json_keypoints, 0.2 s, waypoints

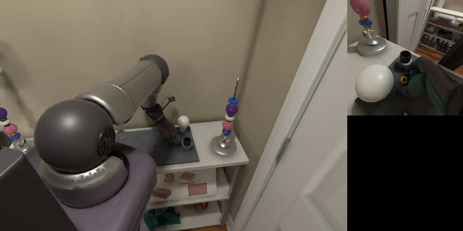R 572 -30 23, 29 -37 -88, -79 -61 0, 18, tips 16 24 124, 15 71 125, 6 44 74, -10 40 66, -21 39 59. Base. Camera -117 -219 765, 74 23 -64, 30 -95 0
{"arm": {"points": [536.8, 14.9, 128.6, 586.8, -17.9, 22.7, 556.5, -41.5, 22.7], "thumb": [15.6, 23.8, 124.3], "index": [14.9, 70.7, 125.4], "middle": [6.5, 43.6, 74.4], "ring": [-9.5, 40.2, 65.6], "little": [-21.0, 38.7, 59.3]}, "base": [0.0, 0.0, 0.000]}

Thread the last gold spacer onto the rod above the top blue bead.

{"arm": {"points": [536.1, 15.0, 126.9, 583.4, -19.7, 21.0, 559.0, -39.0, 21.0], "thumb": [14.5, 28.7, 124.4], "index": [14.9, 65.6, 125.4], "middle": [6.4, 43.7, 74.7], "ring": [-9.6, 40.3, 65.4], "little": [-20.8, 38.7, 59.3]}, "base": [-0.1, 0.0, 0.000]}
